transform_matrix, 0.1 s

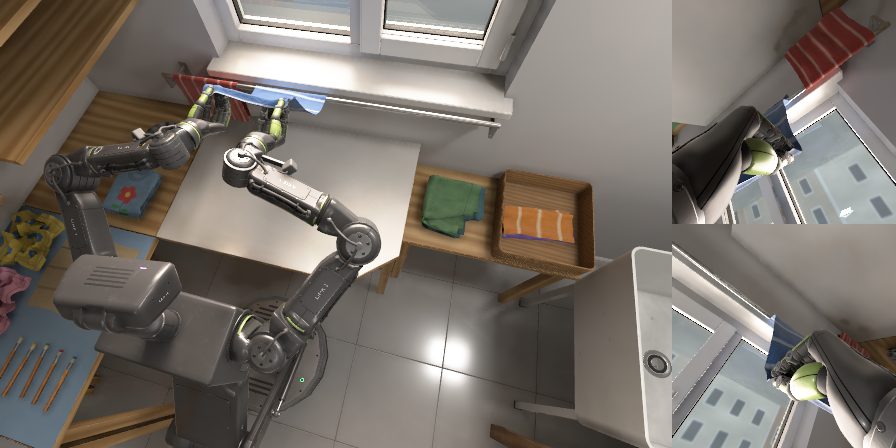R 575 -106 1259, 96 1 27, 27 2 -96, 0, tips 15 40 125, 23 50 125, 4 49 126, -12 47 122, -28 49 109. L 582 91 1257, 96 0 27, -27 0 96, 0, tips 14 -42 125, 21 -50 126, 4 -50 126, -12 -47 122, -28 -50 109. Base. Camera 56 -425 1887, 36 16 -92, 26 -96 -7
right matrix: 0.010 0.272 0.962 0.575 -1.000 0.016 0.006 -0.106 -0.014 -0.962 0.272 1.259; gripper: 0.000; thumb: 0.015 0.040 0.125; index: 0.023 0.050 0.125; middle: 0.004 0.049 0.126; ring: -0.012 0.047 0.122; little: -0.028 0.049 0.109
left matrix: -0.003 -0.267 0.964 0.582 1.000 0.003 0.004 0.091 -0.003 0.964 0.267 1.257; gripper: 0.000; thumb: 0.014 -0.042 0.125; index: 0.021 -0.050 0.126; middle: 0.004 -0.050 0.126; ring: -0.012 -0.047 0.122; little: -0.028 -0.050 0.109
base: 0.000 0.000 0.000

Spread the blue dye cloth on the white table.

right matrix: 0.009 0.272 0.962 0.573 -1.000 0.016 0.005 -0.108 -0.014 -0.962 0.273 1.268; thumb: 0.018 0.063 0.114; index: 0.020 0.037 0.120; middle: 0.005 0.041 0.122; little: -0.027 0.049 0.109
left matrix: -0.004 -0.269 0.963 0.580 1.000 0.002 0.004 0.090 -0.003 0.963 0.269 1.266; thumb: 0.017 -0.065 0.115; index: 0.020 -0.036 0.120; middle: 0.005 -0.043 0.122; little: -0.028 -0.049 0.109
